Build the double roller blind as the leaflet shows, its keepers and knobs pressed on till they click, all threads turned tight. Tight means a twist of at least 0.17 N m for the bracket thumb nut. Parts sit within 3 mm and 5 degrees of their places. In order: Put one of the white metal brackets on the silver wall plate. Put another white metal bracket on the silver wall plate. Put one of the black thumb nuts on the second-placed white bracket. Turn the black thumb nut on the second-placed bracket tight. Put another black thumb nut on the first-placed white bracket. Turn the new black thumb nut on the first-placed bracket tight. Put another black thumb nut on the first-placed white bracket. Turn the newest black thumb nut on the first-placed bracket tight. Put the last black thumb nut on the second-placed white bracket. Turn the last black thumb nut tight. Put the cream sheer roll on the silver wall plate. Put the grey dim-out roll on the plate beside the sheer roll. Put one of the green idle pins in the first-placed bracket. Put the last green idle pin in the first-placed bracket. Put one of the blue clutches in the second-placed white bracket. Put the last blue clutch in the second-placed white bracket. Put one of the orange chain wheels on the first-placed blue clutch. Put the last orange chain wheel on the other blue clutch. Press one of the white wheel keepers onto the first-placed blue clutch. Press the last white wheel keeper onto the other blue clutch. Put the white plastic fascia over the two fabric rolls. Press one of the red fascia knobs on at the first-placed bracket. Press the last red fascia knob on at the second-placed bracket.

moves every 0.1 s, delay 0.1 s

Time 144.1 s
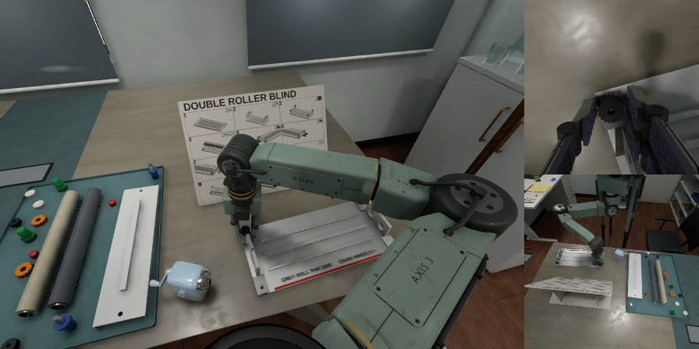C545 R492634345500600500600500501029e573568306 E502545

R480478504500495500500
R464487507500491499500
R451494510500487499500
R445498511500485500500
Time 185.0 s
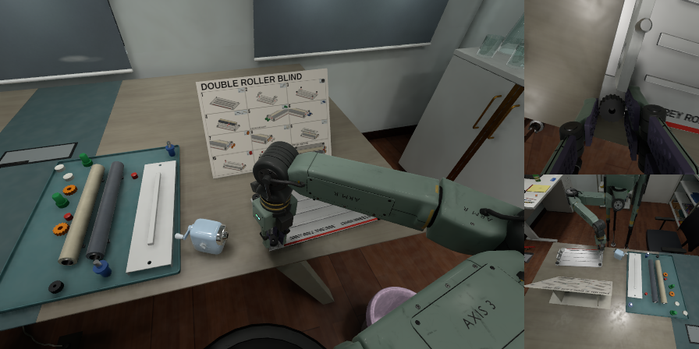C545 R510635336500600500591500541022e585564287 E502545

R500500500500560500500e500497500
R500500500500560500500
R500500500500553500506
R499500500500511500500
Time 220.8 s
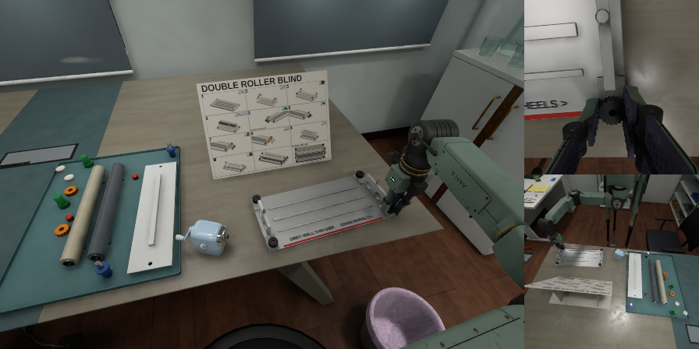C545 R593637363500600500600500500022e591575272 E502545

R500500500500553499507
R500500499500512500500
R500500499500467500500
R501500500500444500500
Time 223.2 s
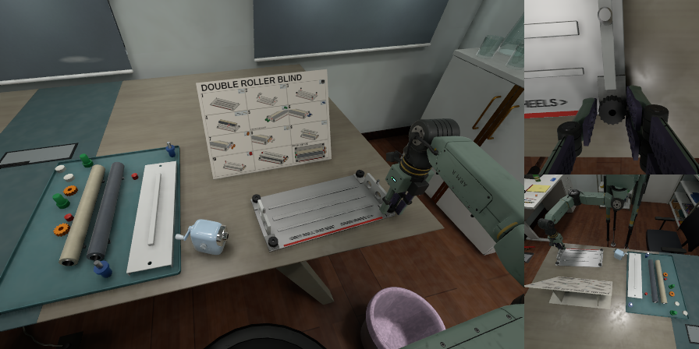C545 R593637363500600500590500543029e591574272 E502545

R500500500500533500500
R500500500500556500500
R500500500500561500500e500501501
R500499500500561500500
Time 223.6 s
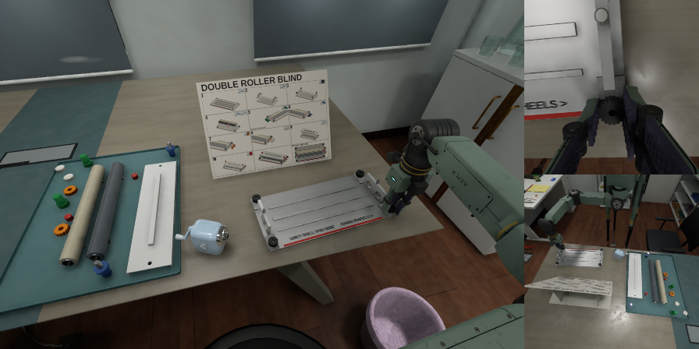C545 R593637363500600500600500498021e591573272 E502545

R500499500500552500507
R500500500500512500500
R500499500500468500500
R500500500499444500500
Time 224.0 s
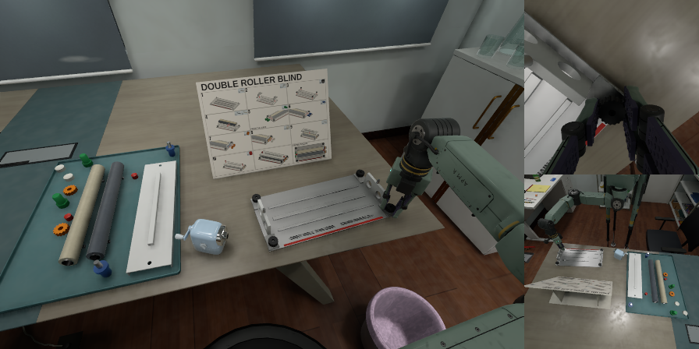C545 R594636363500600500591500459029e591573272 E502545

R500500500500440500500
R500500500500439500500
R500500500500448500487e501505499
R500500500500489500500
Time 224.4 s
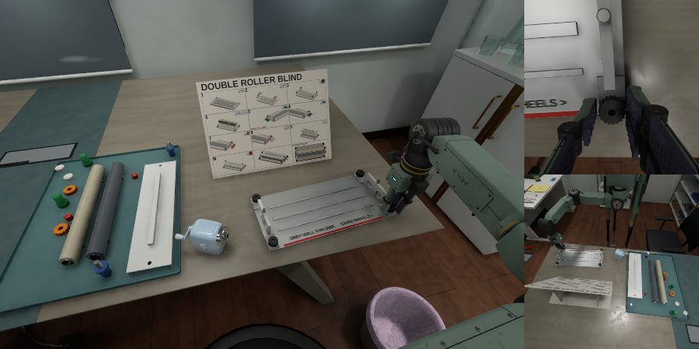C545 R594636363500600500591500542029e591574272 E502545

R500501500500533500500
R500501499500555500500
R500501500500561500500
R500501500500561500500
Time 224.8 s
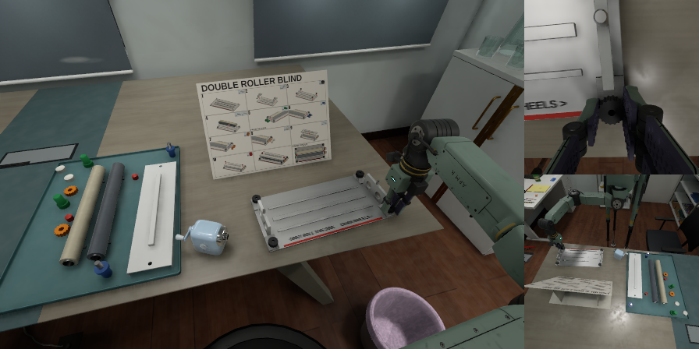C545 R594637363500600500600500499022e591574272 E502545

R500501500500553500506
R500501500500512500500
R500501500500467500500
R500500500500444500500
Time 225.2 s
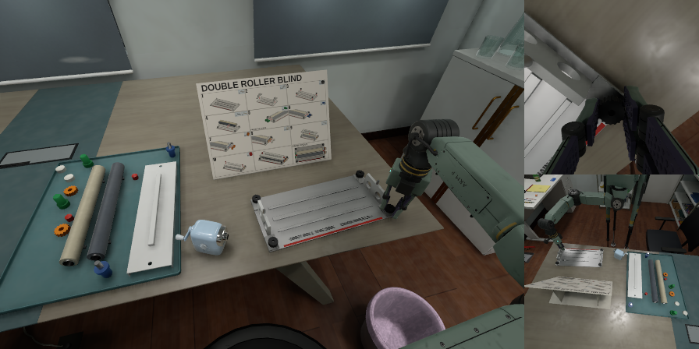C545 R594637363500600500591500459028e591574272 E502545

R500499500500440500500
R500499500500439500500
R500500500500448500487
R500500500500488500500e500502501
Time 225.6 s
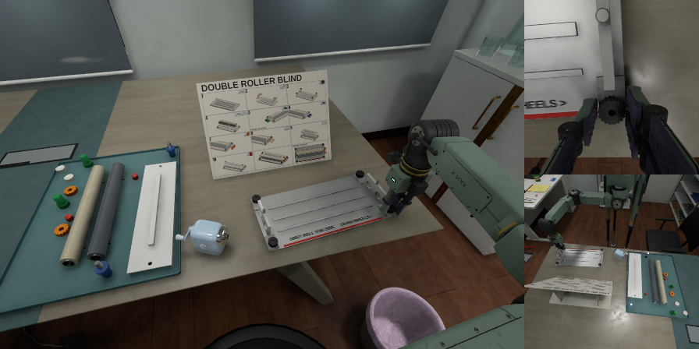C545 R594637363500600500590500543028e591574272 E502545

R500500500500534500500
R500500500500556500500
R500500500500561500500
R500500500500560500500
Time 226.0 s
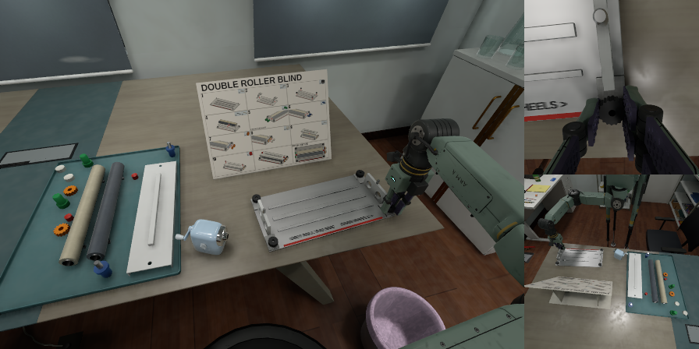C545 R593637363500600500600500499022e591574272 E502545

R500500500500553500510e500502501
R500500500500511500507
R500500499500466500500
R500499500500443500500
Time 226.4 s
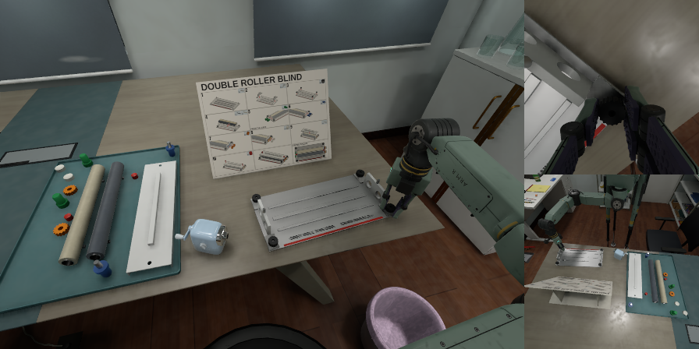C545 R593636363500600500591500458029e591573272 E502545

R500500500500439500500
R500500500500440500500
R500500500500447500487
R500500500500489500500
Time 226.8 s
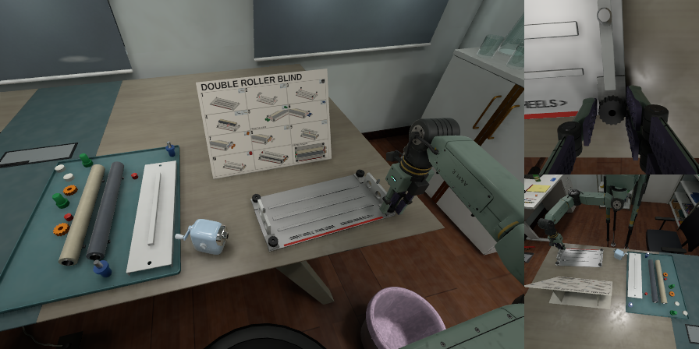C545 R594636363500600500590500543028e591573272 E502545

R500500500500534500500
R500500500500556500500e500502501
R500500500500561500500
R500500500500560500500
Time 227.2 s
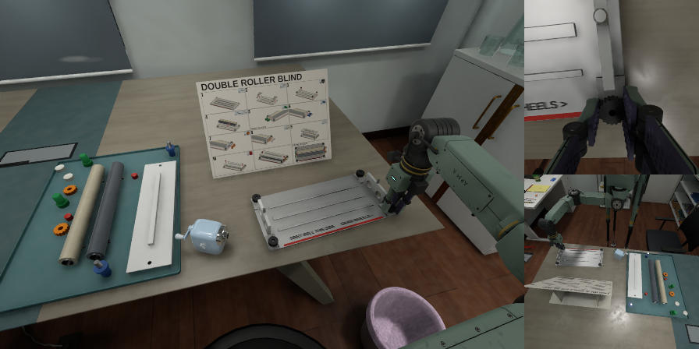C545 R593636363500600500600500499021e591573272 E502545

R500500500500555500510
R500500500500527500507
R500500499500498500500
R500500500500483500500
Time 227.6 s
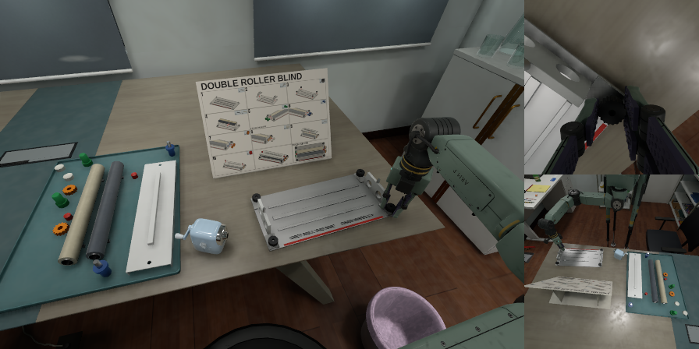C545 R593636363500600500583500445029e591573272 E502545

R500500500499480500500
R500500500499479500500
R500500500500476500500
R500500500500463500500
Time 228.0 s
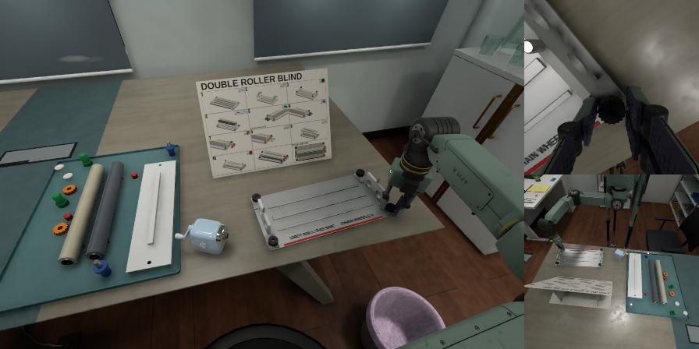C545 R594636363500600499596500472028e591572273 E502545

R500500500500449500500
R500500500500442500500
R500500500500448500487
R500500500500489500500
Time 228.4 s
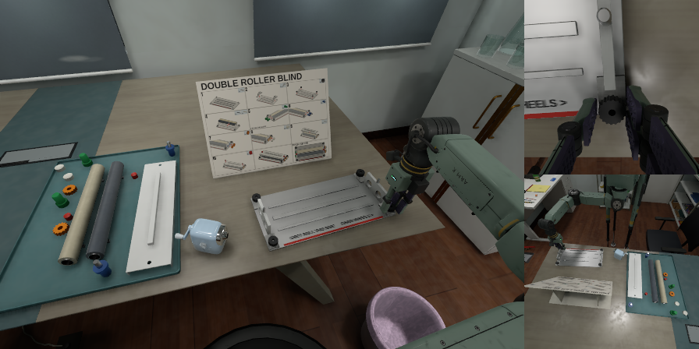C545 R594636363500600500590500543028e591572272 E502545

R500500500500533500500e501504499
R500500500500555500500
R500500500500560500500
R500500500500560500500
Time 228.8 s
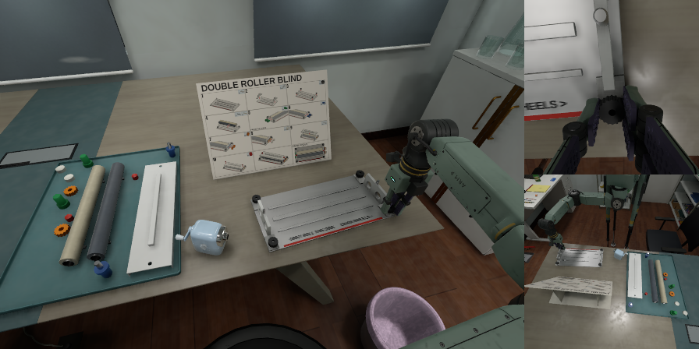C545 R593637363500600500600500500022e591575273 E502545

R500500500500554500507
R500500500500512500500
R500500500500467500500
R500500500500444500500
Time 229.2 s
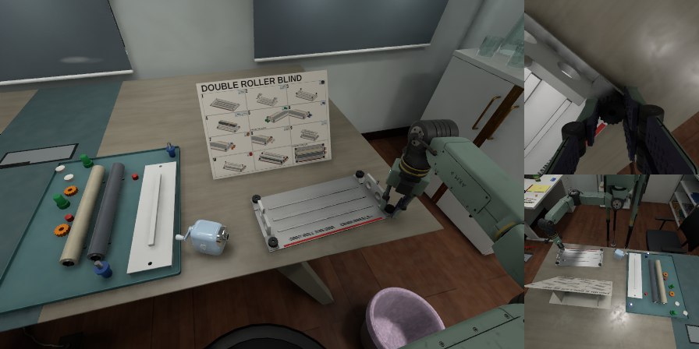C545 R593637363500600499591500458028e591574273 E502545

R500500500500438500500
R500500500500439500500
R500500500500444500500
R500500500500464500500
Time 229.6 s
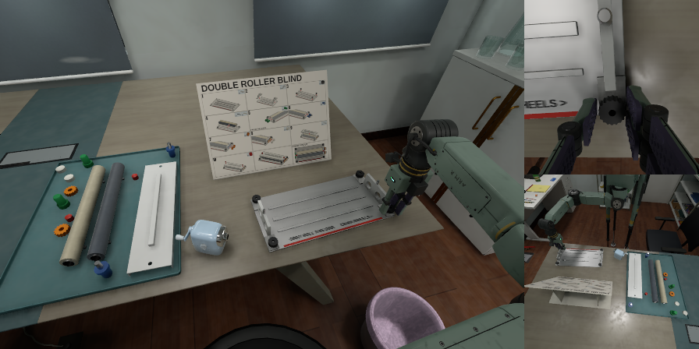C545 R593637363500600500590500543029e591574273 E502545

R500500500500486500500
hold
hold
R500500500500525500487e500503500
